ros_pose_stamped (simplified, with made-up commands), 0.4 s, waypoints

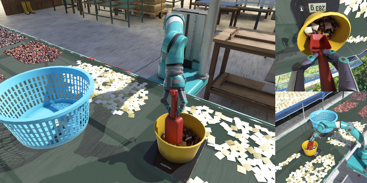R 554 303 168, 40 30 -87, -14 95 26, 11, tips 0 -12 121, 10 10 122, -10 16 122. Camera 1053 545 608, -65 -52 -55, -62 79 -2
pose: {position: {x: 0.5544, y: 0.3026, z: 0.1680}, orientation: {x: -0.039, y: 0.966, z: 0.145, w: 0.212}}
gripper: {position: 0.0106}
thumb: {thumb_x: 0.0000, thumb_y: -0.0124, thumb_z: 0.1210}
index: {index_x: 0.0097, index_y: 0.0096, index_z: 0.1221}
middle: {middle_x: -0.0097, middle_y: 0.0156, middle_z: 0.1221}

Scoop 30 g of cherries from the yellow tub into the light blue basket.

pose: {position: {x: 0.5250, y: 0.3087, z: 0.1563}, orientation: {x: 0.064, y: 0.965, z: 0.121, w: 0.224}}
gripper: {position: 0.0000}
thumb: {thumb_x: 0.0000, thumb_y: 0.0058, thumb_z: 0.1119}
index: {index_x: 0.0097, index_y: 0.0036, index_z: 0.1191}
middle: {middle_x: -0.0097, middle_y: -0.0085, middle_z: 0.1100}
